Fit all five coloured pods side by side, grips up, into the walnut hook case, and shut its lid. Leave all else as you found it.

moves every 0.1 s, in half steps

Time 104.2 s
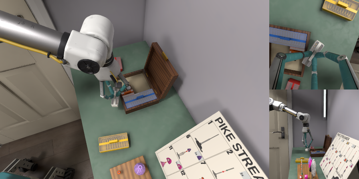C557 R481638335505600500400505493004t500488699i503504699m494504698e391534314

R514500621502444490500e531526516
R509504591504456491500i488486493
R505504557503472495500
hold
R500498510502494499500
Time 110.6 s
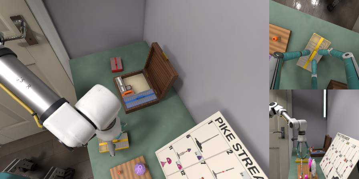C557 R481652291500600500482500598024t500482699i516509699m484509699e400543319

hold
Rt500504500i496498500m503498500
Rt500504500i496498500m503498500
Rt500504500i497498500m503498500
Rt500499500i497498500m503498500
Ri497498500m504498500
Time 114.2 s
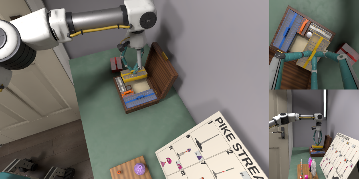C557 R500638365496600492464506593003t500486698i505503699m496503699e421567324

hold
hold
hold
R499512498501500502500
R500524500503500505500
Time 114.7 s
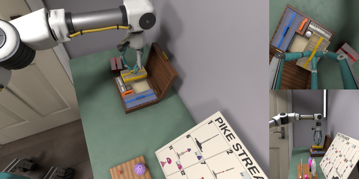C557 R499639365496600493464505593003t500486698i505503699m496503699e420567324

R500530500
R500526500
R498514501
R499508504
R499512504502500499500
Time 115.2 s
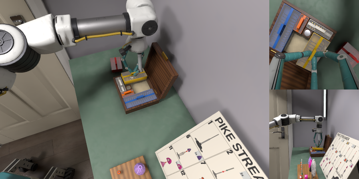C557 R500644366494600494464504593003t500486698i505503699m496502699e422570324

R498520500
R497522497507500496500
R495524495510500494500
R496520493512500493500
R494516492510500494500
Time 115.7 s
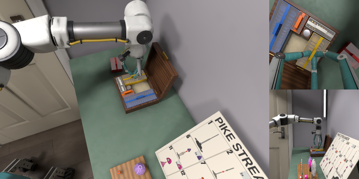C557 R500648366497600499464500593003t500486698i505503699m497502699e418569326

hold
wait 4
R497502497t500506498i492495497m508495497
R499504498t500500499i500500501m500500501
R499502498t500499500i501500500m499500500
Rt500499500i501501500m498501500
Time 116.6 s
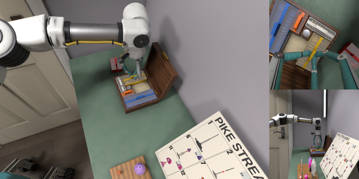C557 R500649366498600501464498593005t500485698i506503699m496503699e416568327

R497500497t500498500i502501500m498501500
R497496497t500497500i503502500m497502500
R497488497t500493501i510506501m489506501
R497476497500498500500t500492501i512507501m486507501
R494462501500494500500i509505501
R489456504500488500500t500500501i503501500m497501500
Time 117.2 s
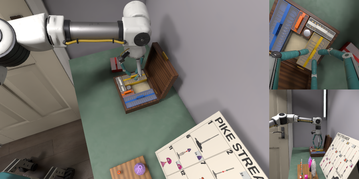C557 R500647366498600501463499593030t500476699i517510700m482510699e416567327

R480466514500470498500t500503500i499499500
R467478525500450498500t500505500m502499500
R454490538500430498500
R444494546500416498500
R438496553500406498500e484496506
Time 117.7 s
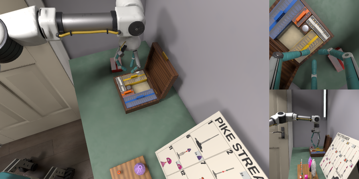C557 R494643372498600500434499575025t500481699i516509700m484509699e412565327

R435496556500402498500e483494504
R435496556500402498500
R433496556500402498500
R438500553500406498500
R443506548500412498500
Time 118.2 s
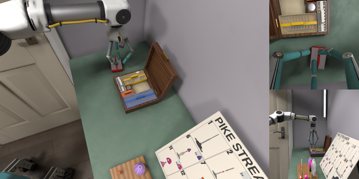C557 R482643383500600500401500517025t500481699i516509700m484509699e406562329

R454514536500428500500
R467518525500448500500
R480514514502470500500
hold
hold
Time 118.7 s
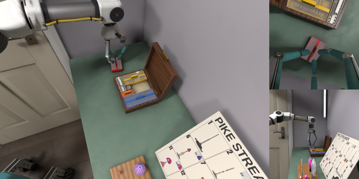C557 R476646389500600500402500482025t500481699i516509700m484509699e403563330

hold
R497498497
hold
R497506497
R497520495
R497532495
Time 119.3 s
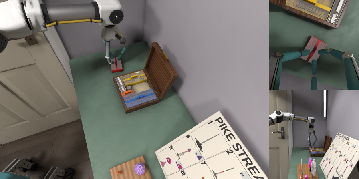C557 R476648389500600500402500481025t500481699i516509700m484509699e403563330

R499530496
R499522498
hold
hold
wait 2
Rt500504500i496498500m504498500
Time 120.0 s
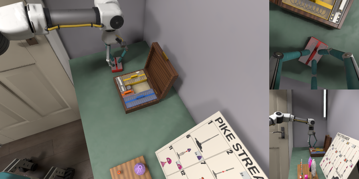C557 R476652389500600500402500481025t500481699i516509699m484509699e403565331

hold
Rt500505500i496498500m504498500
Rt500505500i496498500m504498500
Ri496498500m504498500
Rt500499500i496498500m504498500
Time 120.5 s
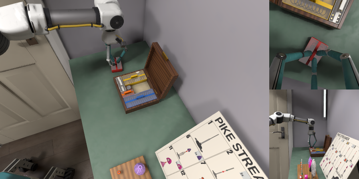C557 R476652389500600500402500481012t500487700i511506699m490506699e403565331

Ri496497500m504497500
Rt500499500i500499500m504497500
Ri501500500m504497500
Ri499499500m501499500
Rt500506498i492495497m506496497
Rt500512496i485492494m512492494
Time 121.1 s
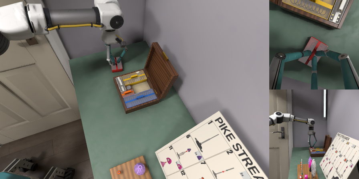C557 R476652389500600500402500481007t500486700i507504699m494504699e403565331

Rt500515494i484491492m516490492
Ri487491494
R497490497m515490493
R497478497i487490494m514489493
R499458496500502500500t500512496
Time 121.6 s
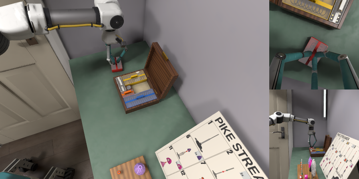C557 R476651389500600500402500481003t500488698i505504698m496504698e403564331

R502436492498506500500
R513426480498520500500
R527432463498540500500e531486483
R546450445496562499500e539494483
R562470429496580501500
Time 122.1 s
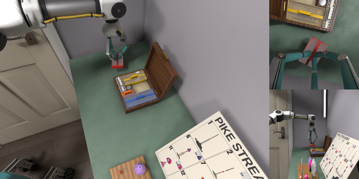C557 R480639384500600499400500499003t500488698i505504698m496504698e405560328

R575486417494592501500i488489494m513488493
R581494412494596501500
R581496408493598502500
R582496406495598503500
R581498408495596503500
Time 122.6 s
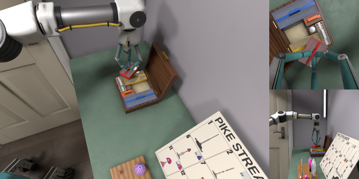C557 R496638367497600496420500560003t500487699i505503698m496503698e416563325

R576498415497594503500
R562500429497580503500
R546502445498562501500
R527502463498540501500e543516475
R511500480500522500500e528512486
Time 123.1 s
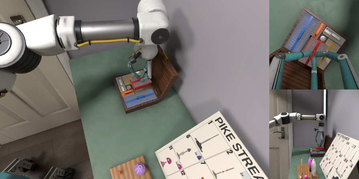C557 R508639354493600496461500592003t500487699i505503698m496503698e426566320

R502496490e521508489
Ri489489494m512488493
hold
hold
R496508499
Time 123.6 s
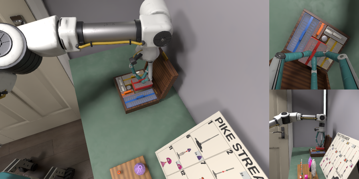C557 R509639353492600497465500594003t500487699i505502698m496502698e427566319

R494520499
R494526501
R496522499
R498514500i490490495m512488494
R502508500
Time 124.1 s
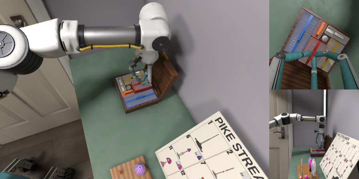C557 R508643353492600497465500594003t500487699i505502698m496502698e427567320

R500510500502500499500
R499514498503500497500
R495520497504502493500
R491522496505500489500
R491520496505500489500
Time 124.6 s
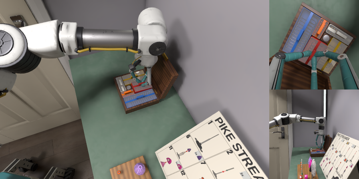C557 R509647354495600499465499594003t500487699i505502698m496502698e424568322

R491516496503500488500
hold
R495504497501500496500
hold
hold
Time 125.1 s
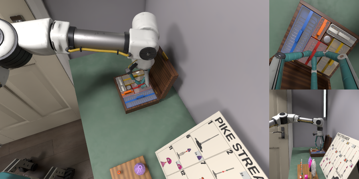C557 R508649354500600500465500594003t500487699i505502698m496502698e419567325

Rt500514495i491490495m511487493
hold
Rt500507498i495495498m505494497
R497502497t500500501i499500500m500500501
Rt500499500i501500500m499500500
R496500499t500498500i502500500m499501500
R498500500t500498500i502500500m498501500
R499498498t500497500i503501500m497501500
R499486498t500490500i512507500m487507500
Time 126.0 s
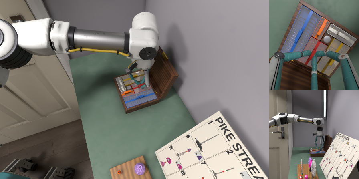C557 R508649354500600500465500594010t500483699i508504699m493504699e419567325

R497470497t500482500i520511500m479512500
R497436497502504500500t500479500i520512500m478513500
R495400497504510501500t500489501i512507501m487507501
R499370496508528502500t500498501
R499356494512552503500t500504501e526452461
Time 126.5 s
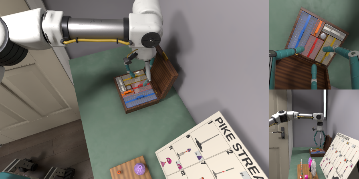C557 R508633354500600503473497596057t500464700i530517699m470517700e419562322

R508350494518574502500t500503500m501500500
R514352495522590501500
R522370501525600500500
R529398507526604496500
R540434512525606491500
